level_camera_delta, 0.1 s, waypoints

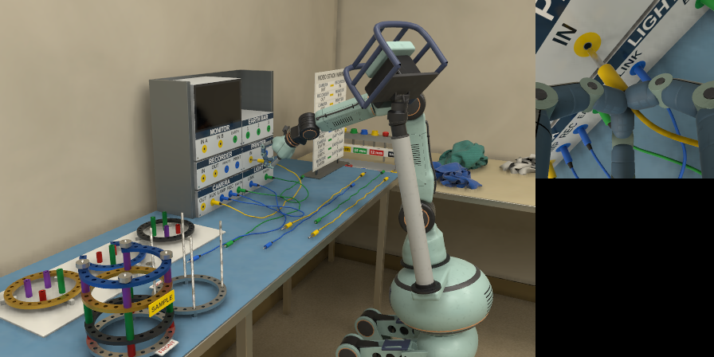R -8 472 1861, -61 63 49, 65 75 -15, 1, tips 0 -6 131, 9 4 133, -9 3 134. Base. Camera 606, 0 28 96, 100 0 0

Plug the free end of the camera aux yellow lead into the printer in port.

R496501502501500501499t500505497i488495491m512495490 B500499500
